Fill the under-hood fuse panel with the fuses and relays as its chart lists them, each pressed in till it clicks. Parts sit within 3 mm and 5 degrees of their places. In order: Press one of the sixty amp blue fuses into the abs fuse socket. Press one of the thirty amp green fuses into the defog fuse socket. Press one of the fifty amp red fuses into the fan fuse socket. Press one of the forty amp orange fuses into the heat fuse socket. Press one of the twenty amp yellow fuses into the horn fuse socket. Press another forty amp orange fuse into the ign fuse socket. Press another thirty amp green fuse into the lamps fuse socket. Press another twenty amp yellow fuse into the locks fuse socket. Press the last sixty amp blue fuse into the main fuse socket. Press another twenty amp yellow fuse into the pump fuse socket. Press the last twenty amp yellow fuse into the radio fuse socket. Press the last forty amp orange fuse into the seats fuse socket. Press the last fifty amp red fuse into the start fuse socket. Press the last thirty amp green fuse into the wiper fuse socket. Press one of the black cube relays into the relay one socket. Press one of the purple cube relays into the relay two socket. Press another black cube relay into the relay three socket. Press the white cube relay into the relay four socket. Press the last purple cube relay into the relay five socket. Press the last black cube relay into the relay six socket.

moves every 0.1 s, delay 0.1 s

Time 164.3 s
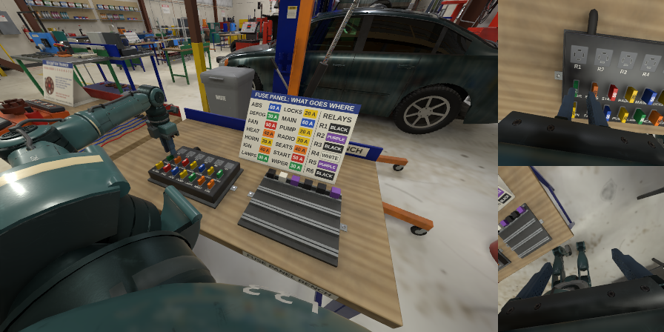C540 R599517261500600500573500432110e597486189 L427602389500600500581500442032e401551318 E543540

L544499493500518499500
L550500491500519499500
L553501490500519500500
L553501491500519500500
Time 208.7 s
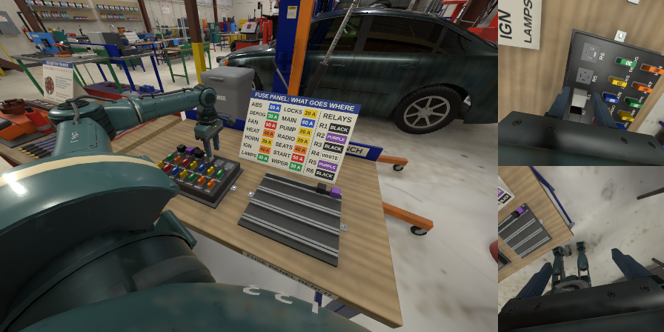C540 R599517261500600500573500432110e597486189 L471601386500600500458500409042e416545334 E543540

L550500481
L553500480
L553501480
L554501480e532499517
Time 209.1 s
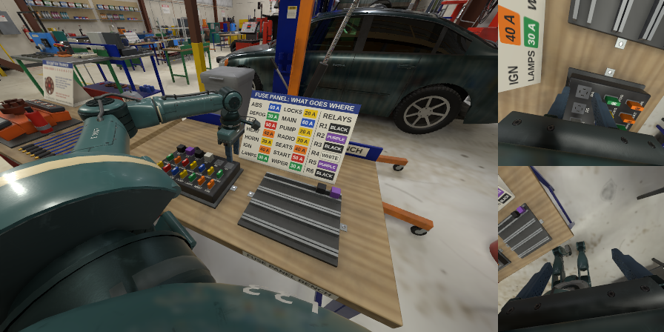C540 R599517261500600500573500432110e597486189 L492601378500600500458500409042e427546341 E543540

L553500480e534498515
L553499480e539498515
L553501480
L553501481
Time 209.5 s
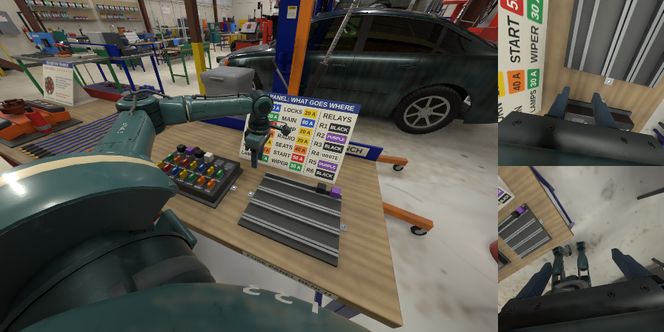C540 R599517261500600500573500432110e597486189 L515601369499600500458500409042e443545347 E543540

L553500481500500499500
L553500480
L553500480e548498503
L553500480
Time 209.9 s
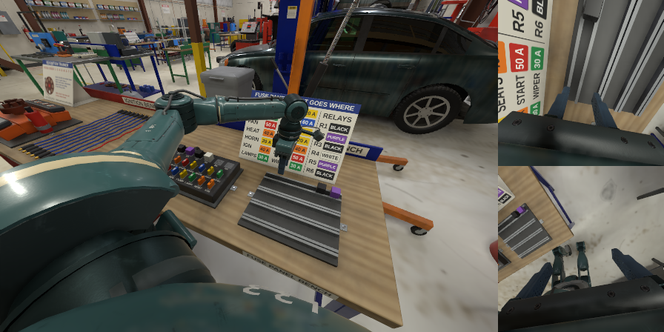C540 R599517261500600500573500432110e597486189 L537601361500600500458500409042e463545349 E543540

L553500480
L553500480
L552501480
L549503481
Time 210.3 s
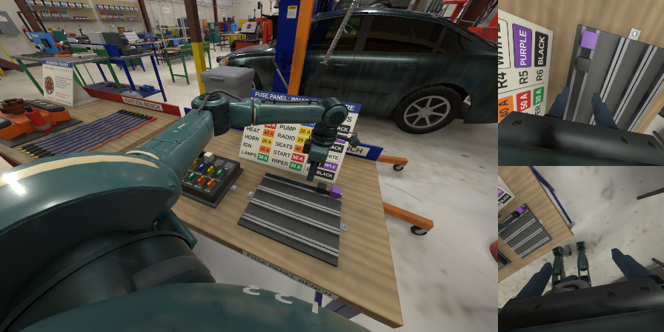C540 R599517261500600500573500432110e597486189 L559601352500600500458500409042e484546346 E543540

L544506484e542500484
L534509488
L523511492
L512513496
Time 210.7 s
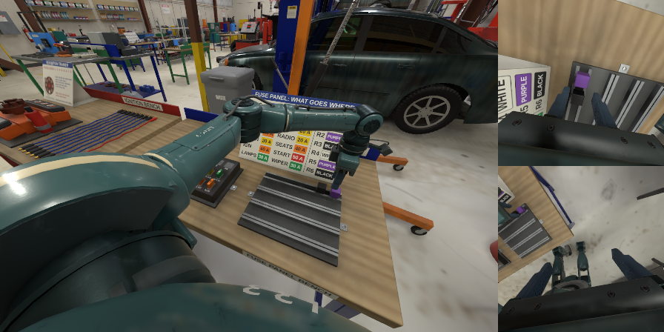C540 R599517261500600500573500432110e597486189 L574605347500600500458500409042e499547340 E543540

L504512499
L501509500
L500506500
hold
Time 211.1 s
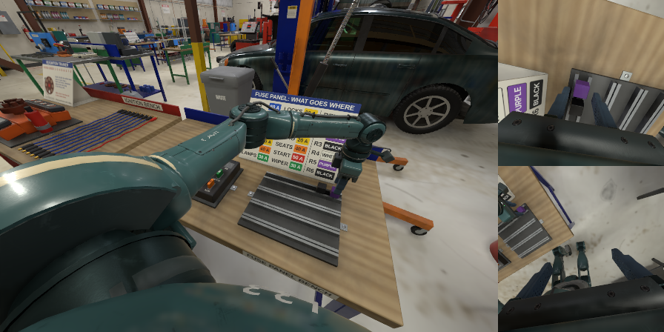C540 R599517261500600500573500432110e597486189 L575609346500600500458500409042e500549339 E543540

hold
hold
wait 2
Re502496498 L500506500
L501512499500500500493
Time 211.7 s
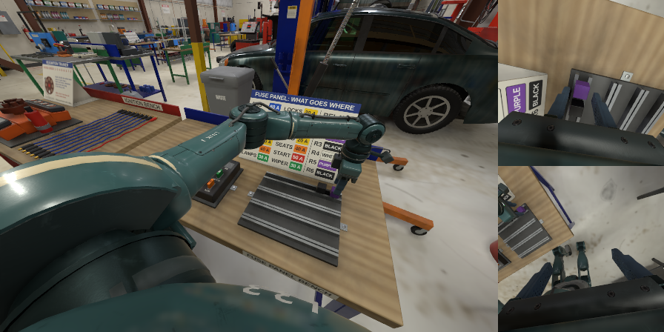C540 R599517261500600500573500432110e597486189 L575610346500600500458500409042e500550339 E543540

L500515499
L500514500
L500508500
hold
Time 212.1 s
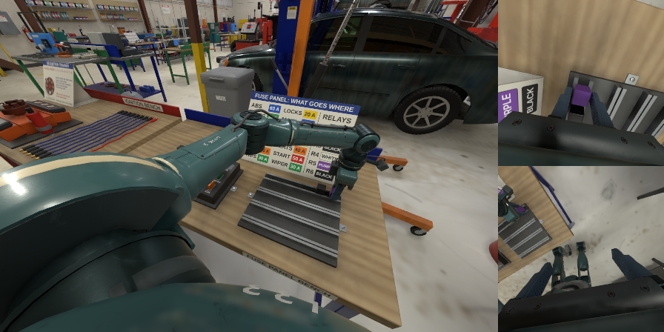C540 R599518261500600500573500432110e597486189 L575616346500600500458500409035e501553338 E543540

hold
L500500500500500500465
hold
hold
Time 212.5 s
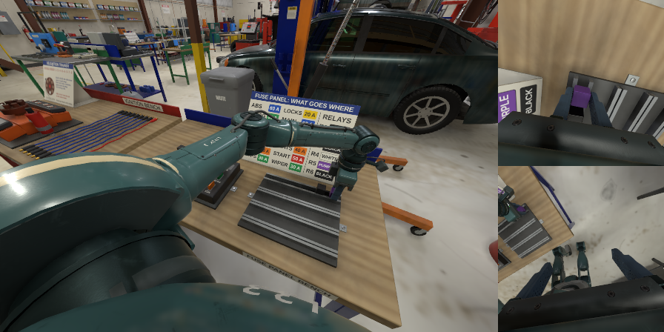C540 R599518261500600500573500432110e597486189 L575616346500600500458500409028e501553338 E543540

hold
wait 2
L500496500
L500491501
L500484501
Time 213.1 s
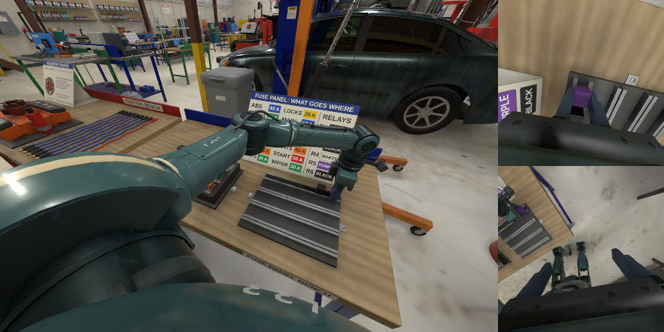C540 R599518261500600500573500432110e597486189 L575615346500600500458500409027e501552339 E543540

L499479501
L495474502
L488473504
L477475508
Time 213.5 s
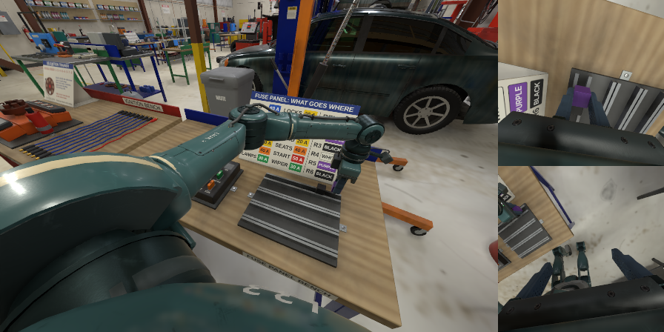C540 R599518261500600500573500432110e597486189 L574606347500600500458500409027e498548341 E543540

L466480512e467488515
L458487516e459490516
L453494517
L450499518
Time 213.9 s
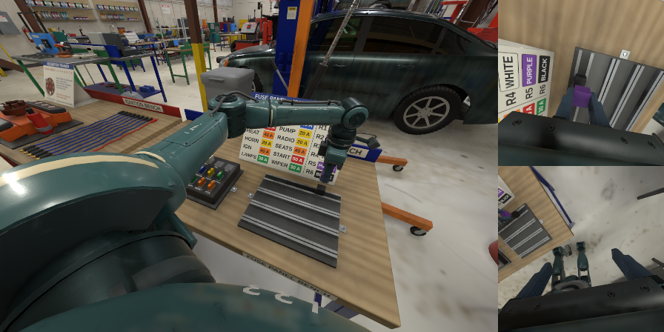C540 R599519261500600500573500432110e597487189 L559599352500600500458500409027e481545347 E543540

L449498519
L449500519
L450500518
L450500518e454498499
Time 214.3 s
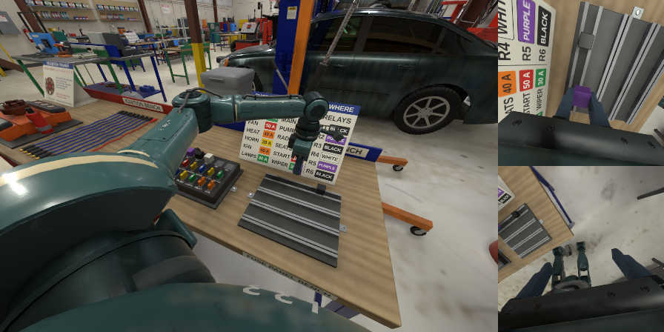C540 R599518261500600500573500432110e597486189 L538599360500600500458500409027e460545349 E543540

L449500518e455497495
L449499518e457499493
L449500519e458500491
L449500519e460500488
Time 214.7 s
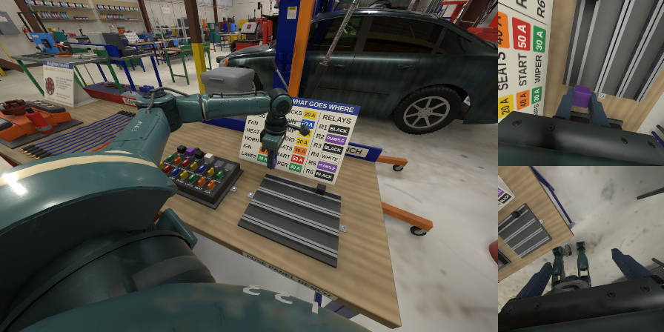C540 R599518261500600500573500432110e597486189 L516598368500600500458500409027e441544347 E543540

L450500518e463499487
L450499518
L449500518
L450500518
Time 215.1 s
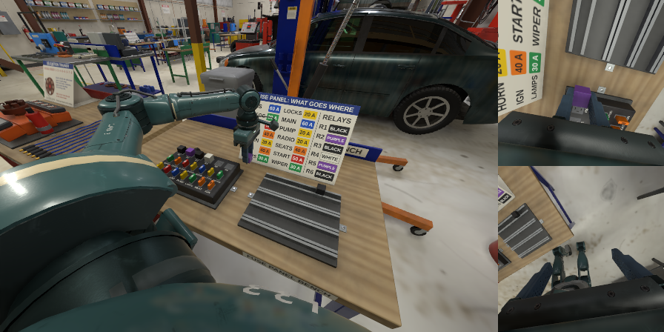C540 R599518261500600500573500432110e597486189 L495599376501600500458500409027e426544340 E543540

L452501518500500501500
L459503515
L466507512
L478511508
